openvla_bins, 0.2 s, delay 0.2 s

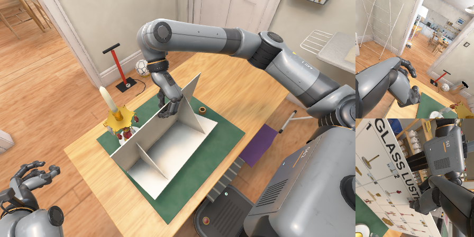R -47 -27 567, -35 73 59, 82 54 -17, 0, tips 17 40 123, 24 54 125, 6 53 123, -13 52 120. L -392 143 514, 23 -44 87, 97 4 -24, 11, tips 17 -27 107, 26 -65 109, 6 -44 75, -13 -40 67. Camera 762, -3 -54 -84

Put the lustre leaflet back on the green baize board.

131 131 134 130 127 129 1 128 128 128 128 128 128 128 128 128 128 128 128 128 128 128 128 128 128 29 128 128 128 128 128 128 128 128 128 128 128 128
